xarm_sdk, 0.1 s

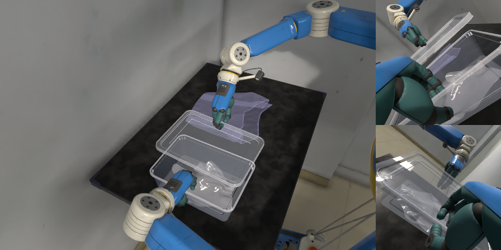R 541 -7 137, -9 11 -99, 9 99 11, 0, tips 18 34 105, 18 61 107, 5 38 69. L 546 226 75, 2 -38 -93, -6 92 -38, 23, tips 15 -27 124, 21 -66 125, 5 -66 125. Base. Camera 329 604 727, 36 -65 -67, -89 -46 -2
right.set_servo_cartesian([540.8, -6.5, 136.9, 173.9, -5.9, 175.6])
right.set_gripper_position(2)
right.move_thumb(17.8, 34.2, 105.0)
right.move_index(18.1, 60.6, 106.9)
right.move_middle(5.5, 38.3, 69.2)
left.set_servo_cartesian([545.6, 225.7, 74.8, -157.8, -0.4, -176.7])
left.set_gripper_position(208)
left.move_thumb(15.2, -27.4, 124.3)
left.move_index(21.1, -66.3, 125.2)
left.move_middle(4.5, -65.5, 125.0)
base.move(0.0, 0.0, 0.0)

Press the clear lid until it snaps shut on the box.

right.set_servo_cartesian([539.8, -6.7, 137.4, 173.8, -5.9, 175.6])
right.set_gripper_position(0)
right.move_thumb(18.7, 41.1, 101.6)
right.move_index(19.3, 53.5, 103.3)
right.move_middle(5.4, 38.2, 69.2)
left.set_servo_cartesian([546.0, 232.8, 106.1, -159.3, -0.3, -177.2])
left.set_gripper_position(207)
left.move_thumb(14.8, -27.3, 124.2)
left.move_index(21.1, -65.5, 125.2)
left.move_middle(4.5, -66.2, 124.7)
base.move(0.0, -0.1, 0.0)
